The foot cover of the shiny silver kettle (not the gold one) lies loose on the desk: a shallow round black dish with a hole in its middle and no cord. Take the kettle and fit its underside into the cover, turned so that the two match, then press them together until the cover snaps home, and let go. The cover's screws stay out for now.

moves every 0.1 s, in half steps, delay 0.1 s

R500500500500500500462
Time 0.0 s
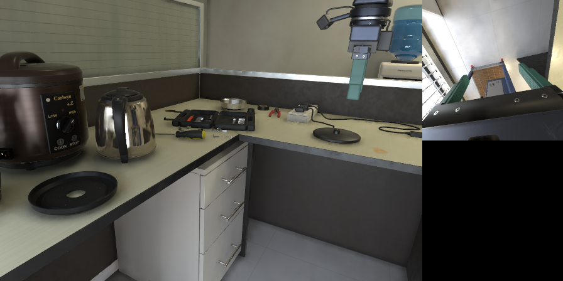C519 R578522396500600500549500587110e644372341

R487500503500502500500
R470500509500506500500
R443500516500510500500
R420500523502516501500
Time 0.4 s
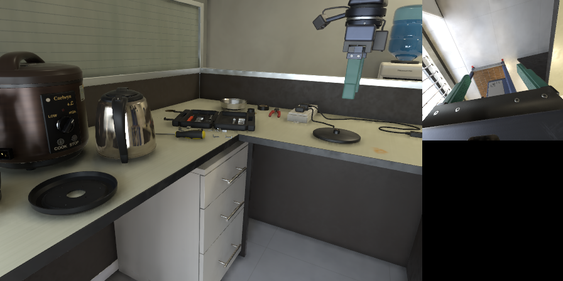C519 R573522398500600500552500586081e641373343

R399500527502518501500
R387500532502522501500
R378500533502522501500
R377500535502522501500
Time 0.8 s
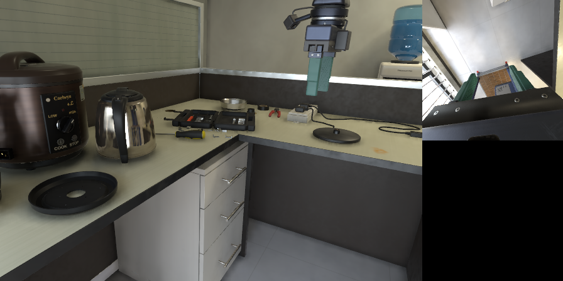C519 R555522403500600501562499579072e629378348

R376500533502522501500
R377500535502524501500
R377500535502524501500
R377502535502522501500
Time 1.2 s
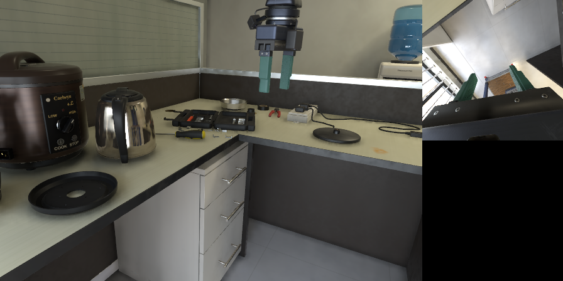C519 R533522409500600501572499569072e615386353

R376502533503522503500
R377502535503522503500
R377500535502524501500
R377500537502524501500
